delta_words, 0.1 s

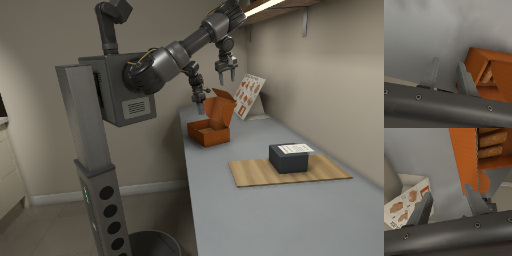R 179 183 1319, 9 94 33, -92 20 -33, 58. L 30 393 1479, 10 97 -22, 38 -24 -89, 32. Base. Camera 490, -2 31 95, 100 8 0

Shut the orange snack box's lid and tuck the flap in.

R down 1 L right 0 B500500500
